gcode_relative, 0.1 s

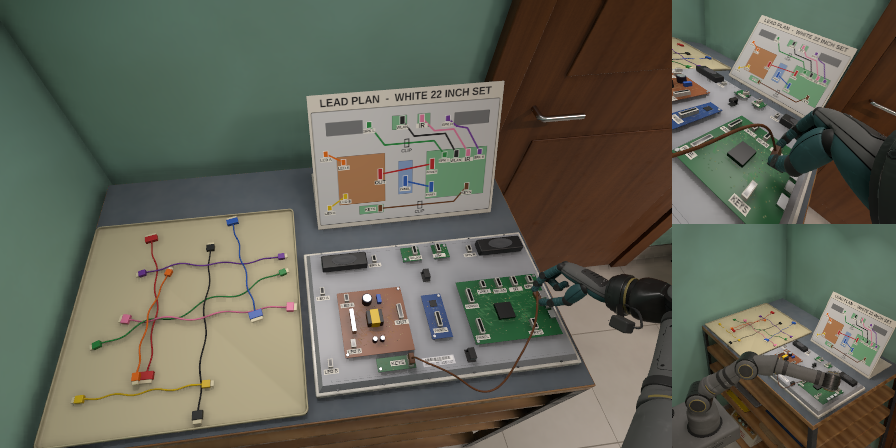R 537 -243 933, 4 47 -88, 98 16 13, 6, tips 13 26 104, 13 52 105, 6 38 53. Base. Camera 258 172 1601, 58 -7 -81, -12 -99 0

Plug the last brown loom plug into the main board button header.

G91 G1 X-6.1 Y-0.3 Z0.7 A3.4 B1.3 C-1.6 S0.0
